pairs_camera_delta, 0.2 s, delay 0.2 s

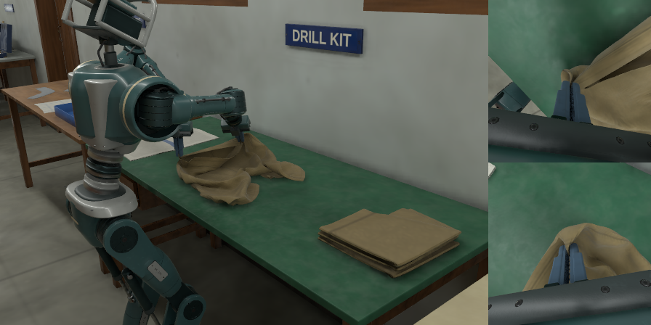R -14 -100 2054, 20 55 81, 98 -7 -20, 4. L -247 -37 1891, 4 93 36, 99 2 -15, 3. Base. Camera 1519, -4 -94 -35

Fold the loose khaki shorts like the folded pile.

R: position x=+1 y=+6 z=+11 rotation rx=+0.2 ry=+1.1 rz=-0.1 grip=-4 | L: position x=-10 y=+11 z=+9 rotation rx=-0.6 ry=+0.3 rz=+1.8 grip=-2 | base forward=+0 left=+0 turn_left=+0.0
